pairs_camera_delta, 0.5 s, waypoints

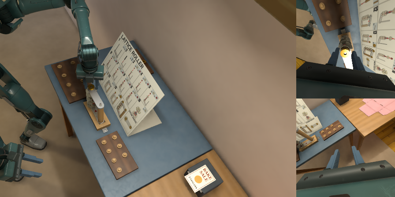R -379 240 899, 60 39 70, 13 82 -56, 39. L -257 -57 1183, -13 58 81, 99 5 13, 38. Base. Camera 1131, 13 -58 -81

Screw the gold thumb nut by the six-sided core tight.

R: position x=+0 y=+0 z=+0 rotation rx=+0.3 ry=-0.2 rz=+0.1 | L: position x=-1 y=+1 z=+0 rotation rx=-0.2 ry=+1.0 rz=+1.5 grip=-38 | base forward=+0 left=+0 turn_left=+0.0
